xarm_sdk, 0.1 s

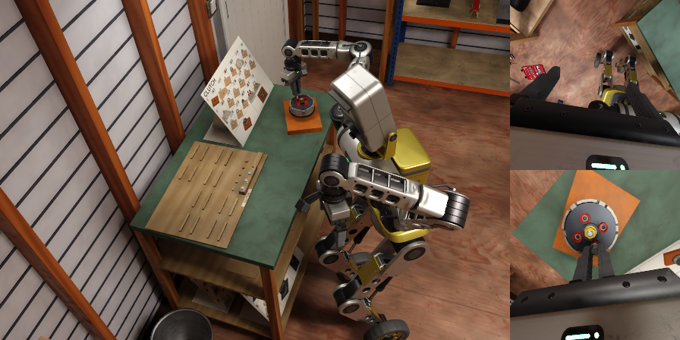R 112 -619 141, -4 13 -99, 87 49 3, 11. L 283 287 466, 0 0 -100, 0 -100 0, 110. Base. Camera 550 981 1527, -9 -66 -75, -97 24 -10
right.set_servo_cartesian([112.2, -619.4, 140.7, 178.5, -7.4, 119.3])
right.set_gripper_position(84)
left.set_servo_cartesian([283.1, 287.1, 466.1, -179.9, 0.0, 0.0])
left.set_gripper_position(850)
base.move(0.0, 0.0, 0.0)

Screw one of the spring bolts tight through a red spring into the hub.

right.set_servo_cartesian([112.2, -619.3, 134.7, 178.5, -7.4, 119.3])
right.set_gripper_position(50)
left.set_servo_cartesian([283.0, 287.0, 466.2, -179.9, 0.0, 0.0])
